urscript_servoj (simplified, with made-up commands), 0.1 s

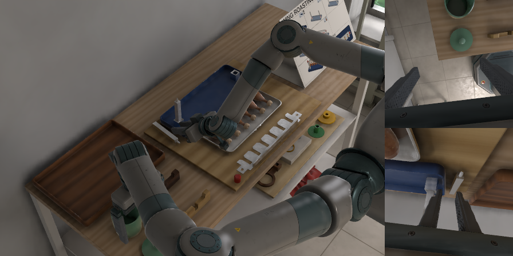R joints 95 -6 -129 85 -140 67 -57, 753 89 71, 80 -4 -60, 5 100 1, 28. L joints -24 110 21 110 106 -80 26, 479 523 242, 0 0 -100, 0 -100 0, 128. Torso joints 754. Base. Camera -166 1007 1415, 47 -51 -72, -75 -66 -3
right: servoj([1.6559, -0.1113, -2.2557, 1.4880, -2.4511, 1.1751, -0.9915])
right: rq_move(199)
left: servoj([-0.4169, 1.9157, 0.3727, 1.9135, 1.8459, -1.4049, 0.4547])
left: rq_move(0)
set_torso([0.754])
set_base([0.000, 0.000, 0.0000])

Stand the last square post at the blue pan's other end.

right: servoj([1.6155, -0.1331, -2.1956, 1.4068, -2.3807, 1.1707, -1.0805])
left: servoj([-0.4182, 1.9182, 0.3741, 1.9156, 1.8470, -1.4036, 0.4580])
set_base([0.000, 0.000, 0.0001])
